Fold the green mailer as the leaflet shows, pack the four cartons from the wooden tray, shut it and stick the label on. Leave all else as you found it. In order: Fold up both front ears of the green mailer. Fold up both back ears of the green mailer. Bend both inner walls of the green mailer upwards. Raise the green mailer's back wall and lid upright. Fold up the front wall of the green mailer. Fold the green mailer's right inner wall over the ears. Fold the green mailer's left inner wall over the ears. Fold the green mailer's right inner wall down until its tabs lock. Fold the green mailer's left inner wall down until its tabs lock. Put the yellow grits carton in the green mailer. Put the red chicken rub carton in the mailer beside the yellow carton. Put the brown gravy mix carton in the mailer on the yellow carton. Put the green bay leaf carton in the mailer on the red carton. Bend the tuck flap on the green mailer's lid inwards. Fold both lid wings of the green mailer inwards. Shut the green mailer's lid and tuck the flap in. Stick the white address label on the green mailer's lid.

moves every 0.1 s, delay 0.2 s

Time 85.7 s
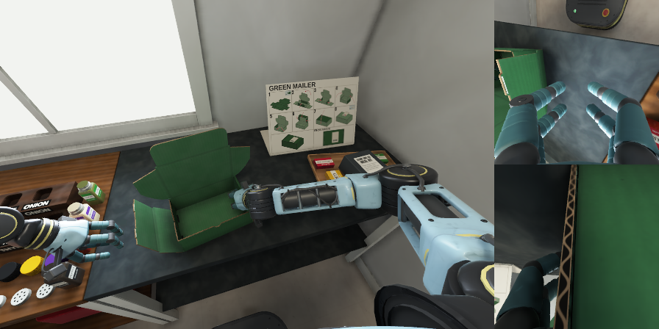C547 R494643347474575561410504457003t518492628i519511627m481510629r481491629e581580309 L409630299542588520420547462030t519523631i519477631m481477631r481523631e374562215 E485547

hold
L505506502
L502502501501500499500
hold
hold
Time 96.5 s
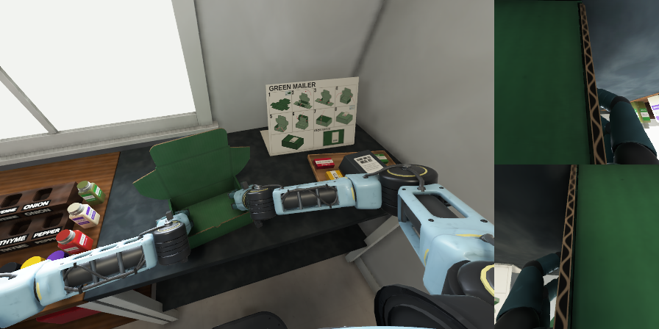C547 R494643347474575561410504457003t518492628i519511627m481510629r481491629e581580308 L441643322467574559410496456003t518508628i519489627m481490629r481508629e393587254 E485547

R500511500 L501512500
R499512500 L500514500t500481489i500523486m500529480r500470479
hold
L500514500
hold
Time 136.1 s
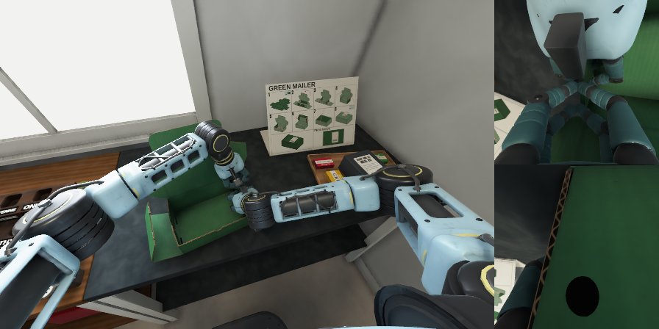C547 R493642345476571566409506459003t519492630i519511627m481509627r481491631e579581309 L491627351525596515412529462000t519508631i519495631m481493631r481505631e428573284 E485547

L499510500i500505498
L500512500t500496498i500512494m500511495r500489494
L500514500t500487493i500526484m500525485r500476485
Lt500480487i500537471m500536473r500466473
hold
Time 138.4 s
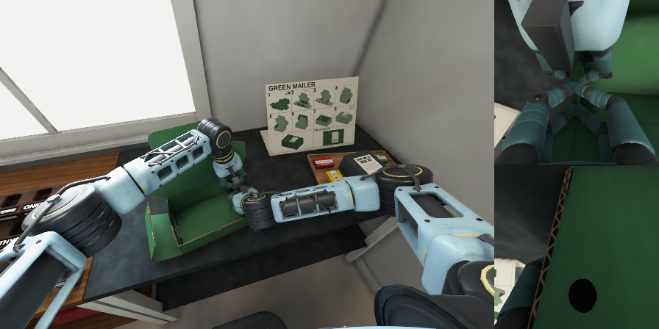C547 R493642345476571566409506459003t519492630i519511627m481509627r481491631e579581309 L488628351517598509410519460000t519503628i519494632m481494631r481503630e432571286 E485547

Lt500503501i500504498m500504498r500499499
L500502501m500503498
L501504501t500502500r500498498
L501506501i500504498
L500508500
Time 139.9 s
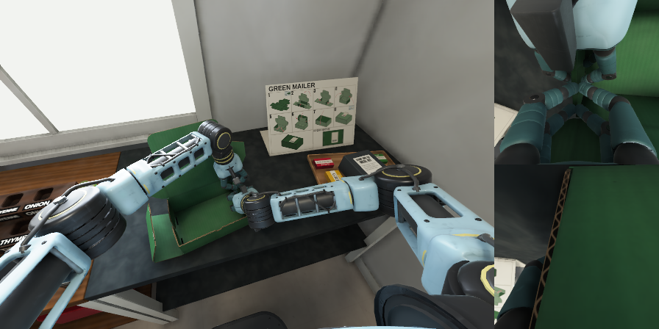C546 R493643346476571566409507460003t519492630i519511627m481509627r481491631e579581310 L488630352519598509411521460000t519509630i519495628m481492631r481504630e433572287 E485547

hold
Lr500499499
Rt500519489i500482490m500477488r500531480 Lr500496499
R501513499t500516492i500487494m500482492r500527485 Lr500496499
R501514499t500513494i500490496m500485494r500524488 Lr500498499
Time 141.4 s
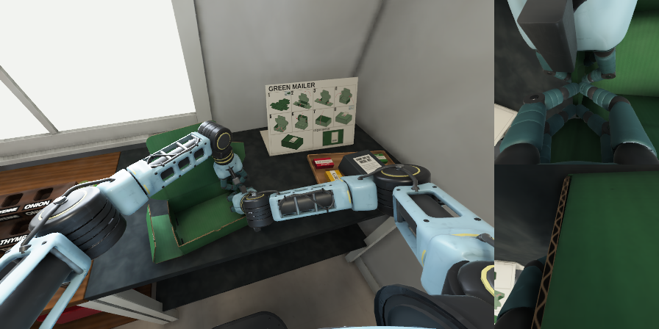C546 R493644346477573565409507460005t518491630i519513628m481511629r481491631e578581310 L488630352519598509411521460000t519509630i519496627m481493630r481505629e433572286 E485547

Lt500499499i500500503
Lm500501499r500501499
hold
hold
Lr500499500
Lm500501500
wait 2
Lm500502500
Rt501507497i500498500r500514494
hold
L498513499r500496499
Ri500498499 L498507499r500496500
L498501499m500502499
L498495499
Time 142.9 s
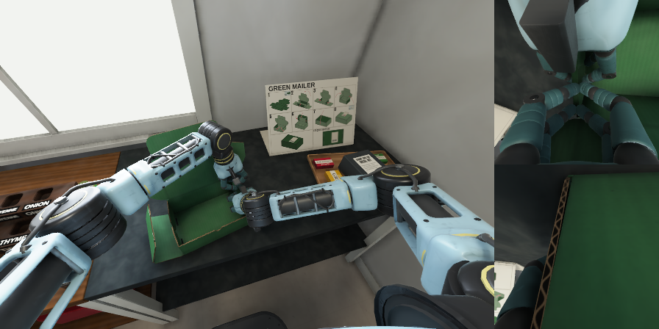C546 R493644346477573564409507460006t518491630i519513628m481512629r481491631e578581310 L488630352518598509411521460000t519510629i519497626m481492630r481506629e433572286 E485547

R500509500 L495490496501500500500r500499499
R500507500 L489485492503500497500t500494498i500508498m500509496r500494496
R499504499 L481482485504500494500t500493498i500509496m500510495r500492495e457499491
R499502499 L474482479505501493500t500502501i500496502m500497501r500505501
R499501499 L466484472r500505502
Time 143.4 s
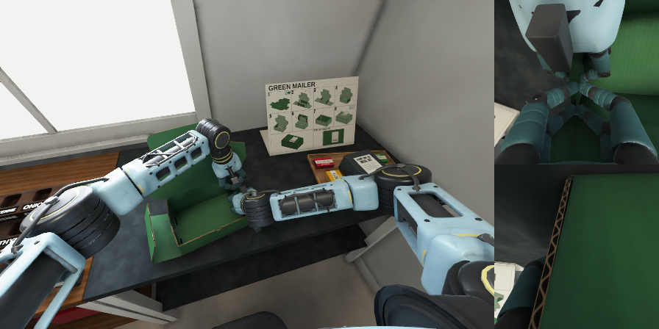C547 R493644345477573564409506459005t518492630i519514628m481512629r481491631e579581309 L486626349519598511411522460000t519509629i519496630m481492630r481505629e425572284 E485547

L460488464500500498500
L456490458497500500500t500500501i500499501m500499501
L453492455495500502500m500501500r500500501
L461494463t500498500i500501500m500502500r500499500
L475497476t500497500i500499500m500498500r500502500
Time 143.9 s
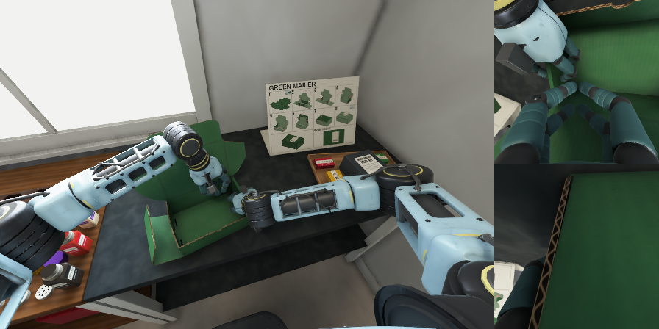C547 R493643344476573564409506459006t519492630i519514628m481512629r481492631e579580308 L474621339524596514412527461002t519511631i519493631m481490631r481509631e408572276 E485547

Lt500497500i500500499
L497500496t500497500m500498500r500502500
Lt500496498i500509496m500508497r500492497
L500500499499500500500t500487492i500523487m500523488r500477488
Lt500480486i500534476m500533477r500467477
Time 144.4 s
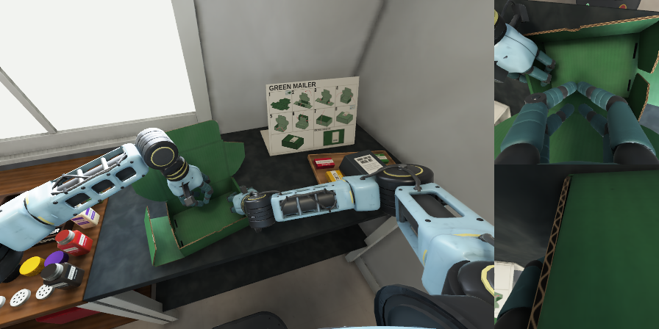C547 R493644344476573564409506459006t519492630i519514628m481513629r481492631e580580308 L465619329522597511412525460000t519507631i519492631m481489631r481511631e398572270 E485547

Lt500486492i500524485m500521487r500479487
Rt500504498m500493498r500509496 L498500497500499500500t500491495i500519489m500516491r500484491
R499503500500497501500t500501500i500499500m500498500r500503499 L489499490500497500500t500501498i500506495m500504496r500496496
R498503500500494501500t500499500i500501500m500501500r500499500 L478497481500495500500t500518502i500484501m500483502r500517502
R498504500t500497500i500504500m500503500r500497500 L468494475500495500500t500525502i500469502m500471502r500530502e471494473
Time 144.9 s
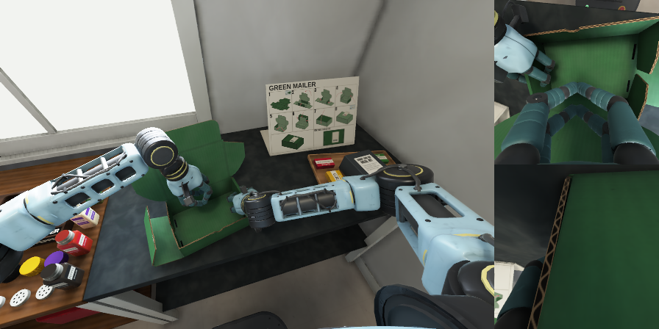C547 R493644344476573564409506458006t518492630i519514628m481513629r481492631e580580308 L464619329522597510412524460000t519506629i519496630m481494629r481505629e398572270 E485547

R498504500501496501500t500494500i500506501m500506500r500494500 L462492473t500525502m500473503
Rt500486500i500511502m500511501r500486499 L458490474500498499500t500514500m500483501
R500502501t500487500i500507502m500507501r500485499 L457490474r500507500
R501501501501499501500t500492500i500502501m500504501r500491499 L456492475501500498500t500501500i500497500m500498500
R501498501500499501500t500498500i500500501r500498500 L455496475501500497500i500499500
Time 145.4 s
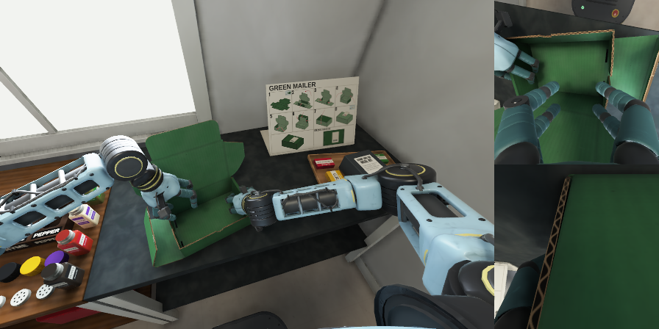C547 R493644344472573562411506454024t518481631i519522630m481520630r481481631e581580308 L451617320522597512414525455051t519534631i519467632m481467631r481533631e388570259 E485547

R502494501497500501500 L454501475502500496500t500499500
R501489500494500500500 L454506474502500495500i500501500r500499500
R502483498489500498500 L454511473503500494500m500501500
R502479496485500495500e497478510 L455516473504500492500t500499500
R502477496481500493500 L458519475504500491500
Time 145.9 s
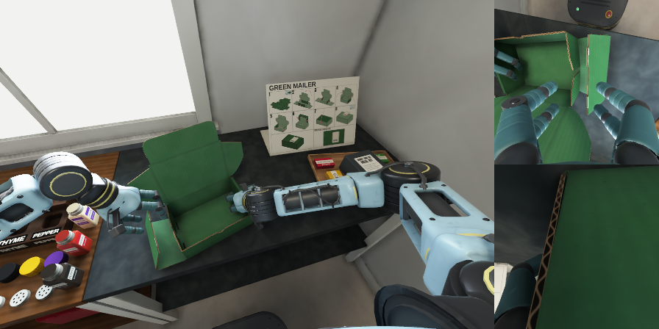C547 R493642344472576559412503453030t518477631i519523631m481523631r481476631e581579308 L433616309528595514416531456052t519534631i519466632m481466631r481534631e377566239 E485547

R502476496480500492500 L464522479504500491500
R502476497479500491500 L474524485505500491500
R503475497479500490500 L484526491505500491500
R503475497479500489500 L492527494505500491500
R505477498479500489500 L496527496505500491500
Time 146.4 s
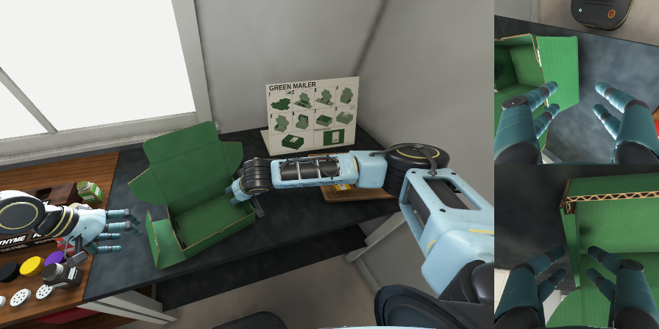C547 R494633343481591538412500453030t518477631i519523631m481523631r481477631e580570312 L419624301539590520421544458051t519533631i519466632m481466631r481533631e373562220 E485547

R507483500481500490500 L499525498505499491500
R509489503482500491500 L501523499505499492500
R511492505484500492500 L503521500504500492500
R512495505485500493500 L504518501504500493500
R509496503490500495500 L503513500
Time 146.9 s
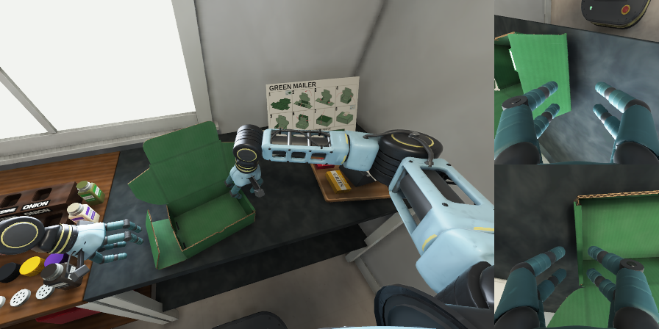C547 R497626342494599512412501453030t518477631i519523631m481523631r481477631e574565315 L417634301550582526427557461051t519533631i519466632m481466631r481533631e374562216 E485547

hold
L501502499
hold
R501500500
hold
hold
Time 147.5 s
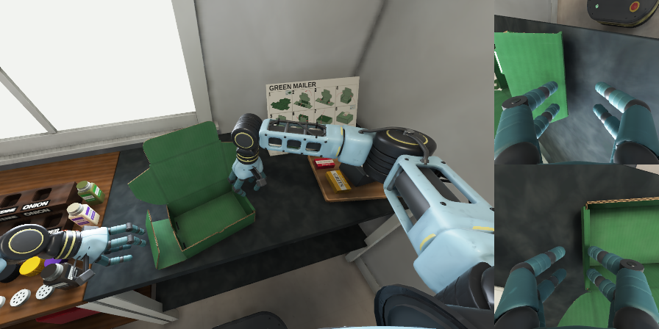C547 R499625343500600501412500453030t518477631i519523631m481523631r481477631e571564316 L418639301554579528430561463051t519533631i519466632m481466631r481533631e374564216 E485547

hold
hold
R503499498 L502498499
R504499498
L502498499
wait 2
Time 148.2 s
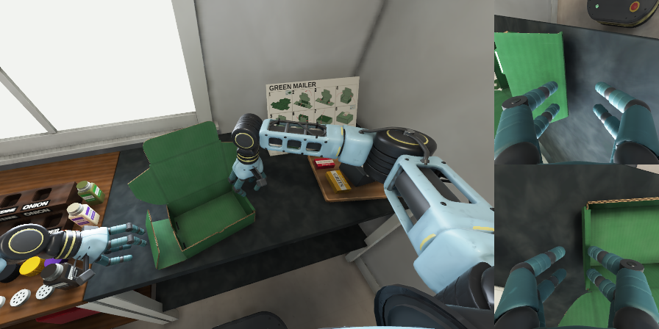C547 R500625343500600501412500453030t518477631i519523631m481523631r481477631e571564316 L418638301554579528430561463051t519533631i519466632m481466631r481533631e374564216 E485547

R502502500500499500500
R502505500500498500500
R503507500500497500500
R502508500500497500500
R502509500
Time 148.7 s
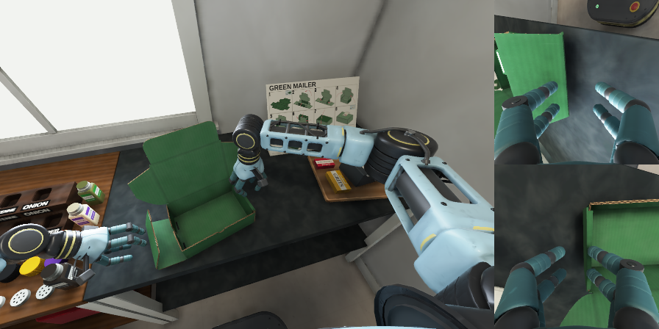C547 R500626343500600501412500452030t518477631i519523631m481523631r481477631e572564316 L418638301554579528430561463051t519533631i519466632m481466631r481533631e374564216 E485547

R501509499
R501509499
R501508499 L503499498
R502508500 L509501496501498499500
R502508500m500501501 L517501495502496497500
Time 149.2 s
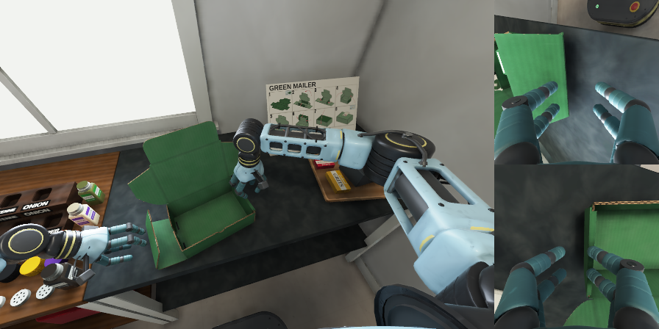C547 R500629344500600501413500450029t518477631i519522630m481522631r481477631e572566316 L418638301554579528430561463051t519533631i519466632m481466631r481533631e374564217 E485547

R503508500500500499500m500502501 L521498498503496496500
Ri500503502 L522492503503498494500
L521489508504499492500
Ri500503503m500503502 L521488511505500490500
L522490512506500489500
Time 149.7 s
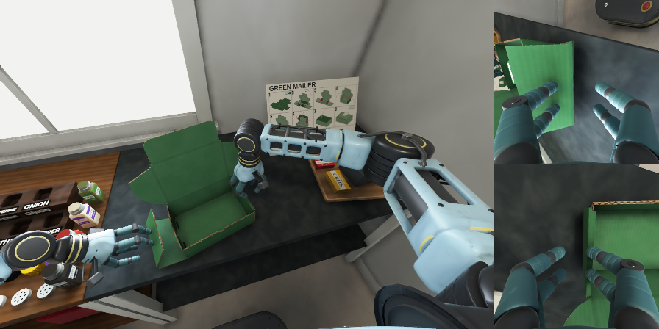C547 R500629344499600500413499450029t518477631i519521630m481522630r481477631e572566317 L425637301557575533435566463051t519533631i519466632m481467631r481533631e374564216 E485547

Ri500504503m500504502 L522492512506500490500
L516495509505500492500
R502508500m500504502
hold
Ri500504502 L502499501
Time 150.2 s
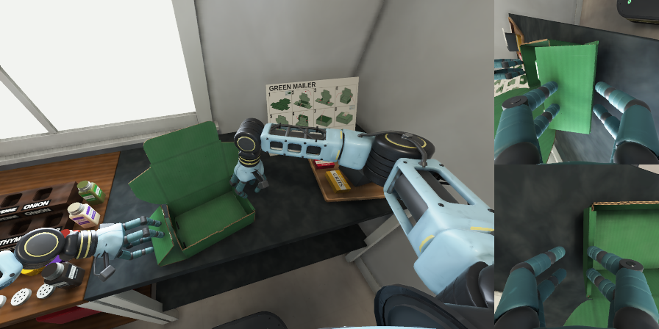C547 R500629344499600500413499450029t518477631i519522631m481522631r481477631e572566316 L432634305566565538444576468051t519533631i519466632m481467631r481533631e374567218 E485547

hold
Ri500505502
Rm500504501
Lr500499500
Rm500505501 L501500501
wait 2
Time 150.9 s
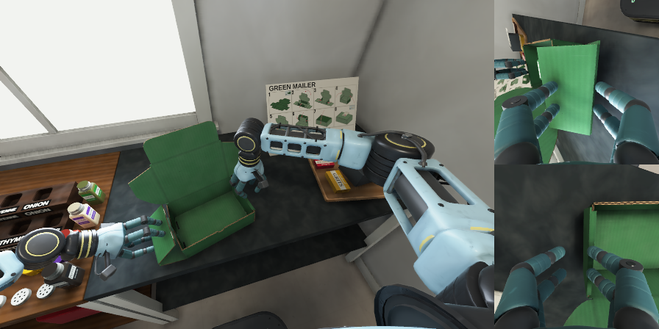C547 R500629344499600500413499450030t518477631i519523631m481523631r481477631e571566317 L433634306567564538445577468051t519533631i519466632m481467631r481533631e374568218 E485547

L502505502501500499500e500500503
Ri500505502 L504508502501500498500
L507505504501500498500
L510499505501500498500
Rm500504502 L514492508500500500500
Ri500505503 L517490509
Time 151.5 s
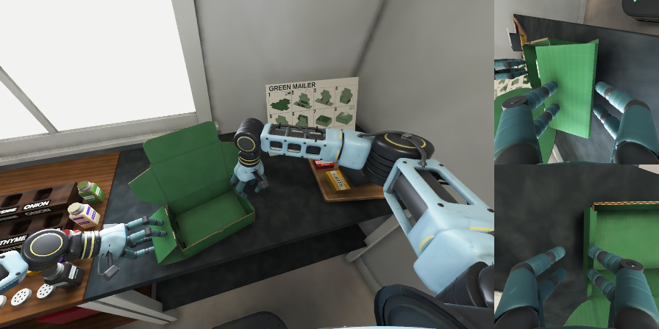C547 R500629344499600500413499450030t518477631i519523631m481523631r481477631e571566317 L433635306568562539446578469051t519533631i519466632m481467631r481533631e374568220 E485547

L519491511499500503500
L519493511498499504500
Rm500505501 L515496508
Ri500506502
hold
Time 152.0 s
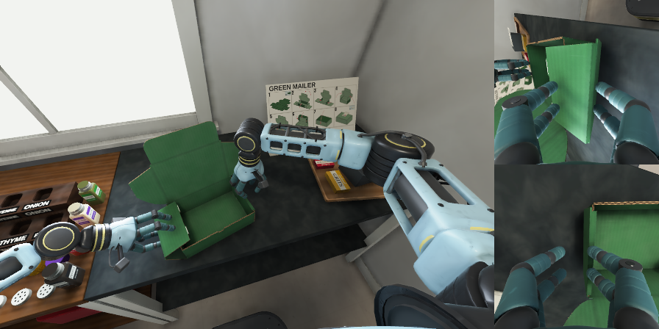C547 R500629345499600500413499450030t518477631i519523631m481523632r481477631e571566317 L439633310567564538445577469051t519533631i519466632m481467631r481533631e375570224 E485547

hold
hold
L503501502499501502500t500494500i500506499m500506500
L506502503498501503500t500495500i500508499m500507499r500493499
L508502504497500505500t500495499i500509498m500509498r500491498
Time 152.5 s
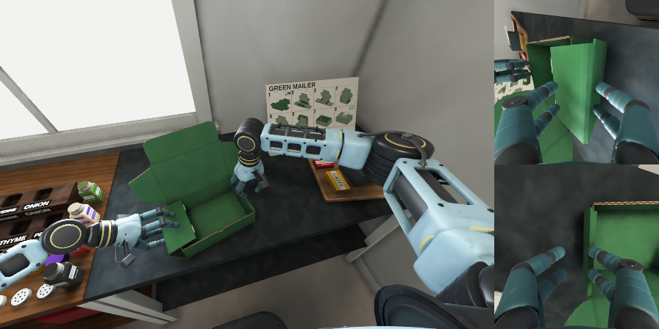C547 R500629345499600499413499450030t518477631i519523631m481523631r481477631e571566317 L441632311566565538444576468050t519533631i519467632m481467631r481533631e375570225 E485547

L508502505497500505500t500494499i500509498m500509498r500489498
L508501504496500506500t500494499i500507499m500507499r500491499
L507501504496500507500i500506499m500506499r500492499
L508500504495500509500t500496500i500505500m500505500r500493500
Ri500506501 L507500504495500510500t500496500i500504500m500504500r500493500
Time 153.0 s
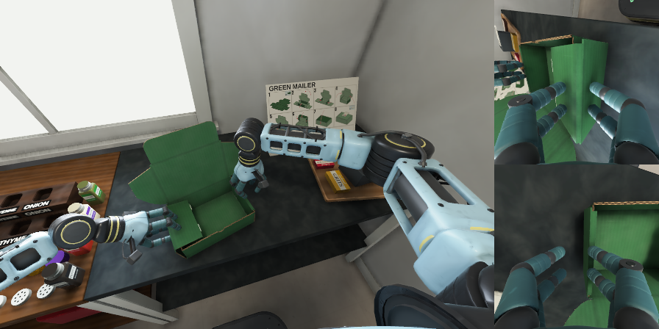C547 R500629344499600499413499450030t518477631i519523631m481523631r481477631e571566317 L444633312561571535439571465030t519524630i519479630m481478629r481524630e376571228 E485547

Rm500504500 L507501504493500513500t500496500i500504500m500504500r500493499
L506502505491500515500t500496499i500505499m500505499r500493498
L505503506489500518500i500505499r500493498
Ri500505502m500504501 L504504507489500520500t500497500e512499538
L504504507489500521500
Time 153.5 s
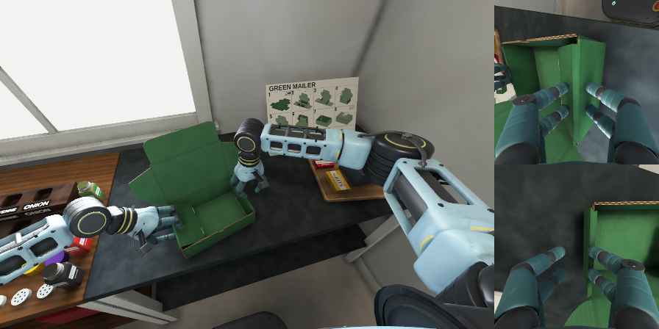C547 R500629344499600500413499450030t518477631i519523630m481523631r481477631e571566316 L446634313549583528428556459021t519520630i519483630m481483629r481520630e377572235 E485547

L504505506490500520500
Ri500506503m500504502 L504506505490500518500t500499500i500499500m500499501r500497500
Rm500501501 L503506504492500517500t500501500i500497501m500497501r500499501
Rm500498499 L503507503496499517500t500502500m500497501r500501501
Rm500497499 L502507502501499518500i500497501m500497501
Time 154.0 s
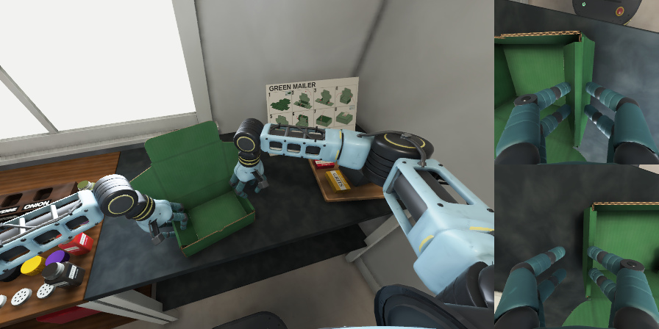C547 R500629345499600499413499450029t518477631i519522630m481527632r481477631e571566317 L446635315525596514417529452018t519519630i519484629m481484629r481518630e382571249 E485547

L501507500507498519500t500501501r500501500
Rm500498500 L500507500511498520500i500498500m500498500
Ri500507503 L499507499513498521500t500501500m500498500
Ri500507504 L499507500514498521500t500501500i500499500
L499506500516498519500t500502500i500498501m500497501r500502501
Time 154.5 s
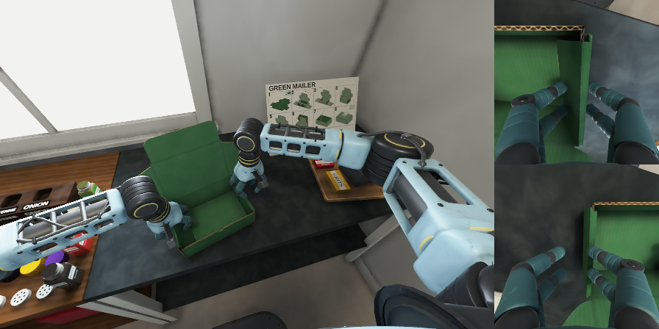C547 R500629344499600499413499450030t518477631i519523630m481524631r481477631e571566316 L446638315500598520413510451026t519521631i519479630m481480630r481521631e387572257 E485547

L500505499518499516500i500498501
L500504499520500514500i500498501
L500504499521500513500
L500504499522500512500r500501500
L500504499520500511500i500501500e509510505
